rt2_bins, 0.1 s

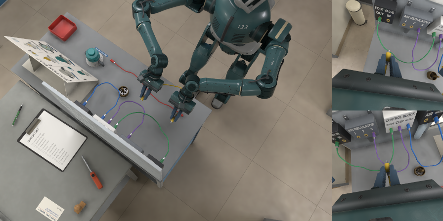R 626 -139 1095, 61 0 -79, 2 -100 1, 13. L 627 41 1098, 61 2 -79, 2 -100 -1, 13. Base. Camera 970 217 2431, -25 -16 -95, -59 81 2

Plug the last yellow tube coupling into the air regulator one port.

0 128 128 128 128 128 128 254 128 128 128 128 128 128 255 147 133 128
